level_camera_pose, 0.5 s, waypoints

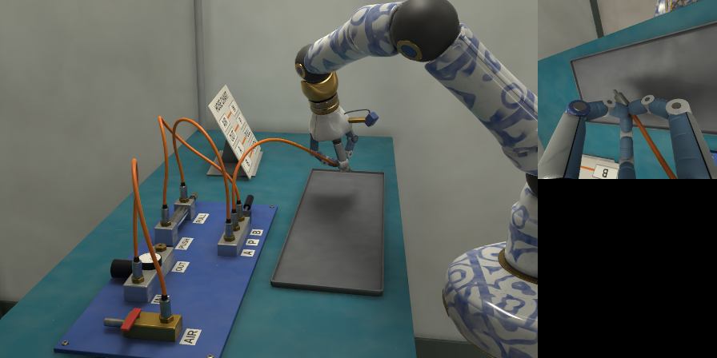R 154 420 1258, 27 93 27, -73 38 -57, 2, tips 0 -7 130, 10 4 133, -9 4 133. Base. Camera 497, 0 34 94, 100 0 0
R539605564527593527427538443002t500500500i500500500m500500500 B500500500

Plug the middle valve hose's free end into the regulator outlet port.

R531599536489598513405493469000t500502500i492497495m508497494
